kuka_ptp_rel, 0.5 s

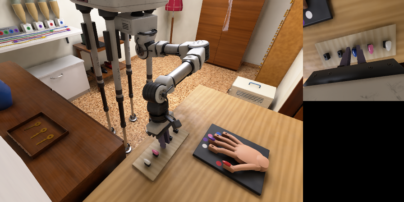R joints -6 103 95 94 92 85 -94, 706 -350 842, 26 3 -96, 10 -99 0, 18. Torso joints 526. Base. Camera 926 -665 1353, -54 57 -62, 72 70 2

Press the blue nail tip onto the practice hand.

PTP_REL {A1 -0.61, A2 1.40, A3 -1.46, A4 -0.35, A5 -1.52, A6 1.18, A7 1.08}
GRIP(0.0)
